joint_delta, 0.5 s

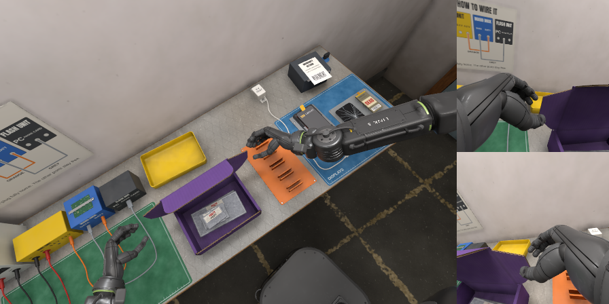R joints 60 61 -91 112 -8 -26 152, 544 -144 192, 30 79 -54, 94 -34 2, 27, tips 13 19 105, 17 59 105, 4 59 105, -10 59 103, -23 61 92. L joints 47 62 -68 88 -35 15 157, 585 232 193, 15 -79 -59, -98 -4 -20, 28, tips 13 -19 104, 18 -59 105, 3 -59 105, -10 -60 102, -23 -61 92. Torso joints 830. Base. Camera 341 44 808, 37 -20 -91, -67 -73 -11

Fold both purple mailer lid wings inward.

R486437524470530467474499t500500500m500499500r500500500l500499500 L673408305377596575562499i500500500m500500500r499500500l500500499 B500500500
